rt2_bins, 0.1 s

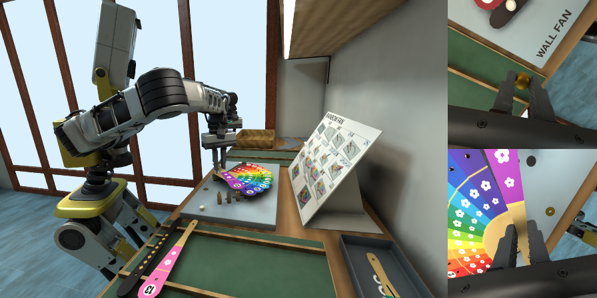R 412 -92 929, -1 -1 -100, -96 -29 1, 15. L 482 198 938, 0 0 -100, -100 6 0, 20. Base. Camera 389 -778 1186, 6 96 -27, 100 -7 -4

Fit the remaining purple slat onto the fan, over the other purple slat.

0 129 133 122 128 128 130 254 128 128 128 128 128 128 254 128 128 128
